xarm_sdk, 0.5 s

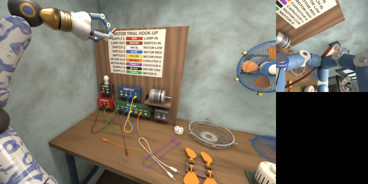R 401 3 604, 88 -45 -13, -33 -80 51, 1, tips 0 -9 133, 5 3 131, -8 6 134. Base. Camera -66 -306 547, 88 35 -33, 37 -93 2
arm.set_servo_cartesian([401.0, 3.4, 603.7, 104.4, -58.4, 50.8])
arm.set_gripper_position(6)
arm.move_thumb(0.0, -9.1, 133.3)
arm.move_index(5.2, 3.2, 130.6)
arm.move_middle(-8.1, 6.5, 133.5)
base.move(0.0, 0.0, 0.0)

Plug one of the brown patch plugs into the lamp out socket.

arm.set_servo_cartesian([396.5, 82.3, 595.3, 107.7, -57.8, 48.9])
arm.set_gripper_position(0)
arm.move_thumb(0.0, -3.1, 129.3)
arm.move_index(1.2, 1.2, 127.6)
arm.move_middle(-1.1, 0.5, 127.5)
